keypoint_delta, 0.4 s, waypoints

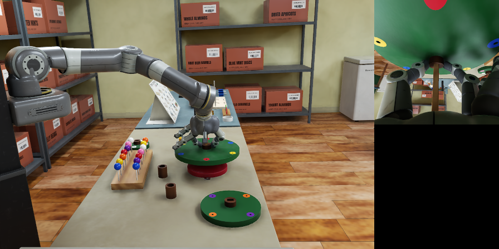R 59 462 1268, 6 83 55, -99 -1 11, 31, tips 0 -29 175, 30 126 155, 0 25 177, -30 125 157. Base. Camera 580, -1 28 96, 100 4 0

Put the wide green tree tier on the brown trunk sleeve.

R500501500506500499493500501t500495500i500500500m500504501r500501500 B500500500
